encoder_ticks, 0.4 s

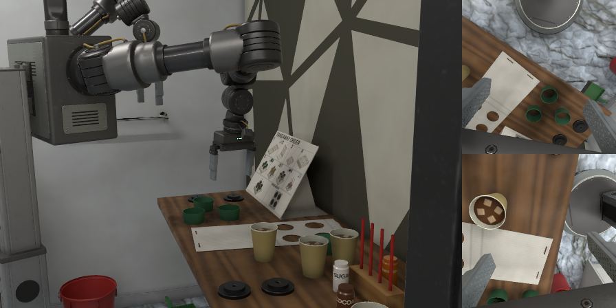R joints 105 54 -115 128 -69 3 74, 404 -315 277, -4 11 -99, -100 2 4, 110. L joints 129 -1 -91 123 -65 31 -140, 317 -13 468, 0 0 -100, 0 100 0, 110. Torso joints 886. Base. Camera -433 -1449 614, 58 79 -20, 80 -60 -1
3243,2658,740,3501,1261,2085,2886,110,3517,2039,1014,3445,1306,2405,458,110,886,0,0,2048

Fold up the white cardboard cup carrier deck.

3310,2615,663,3500,1262,2068,2841,110,3517,2039,1014,3445,1306,2404,460,110,887,0,0,2048
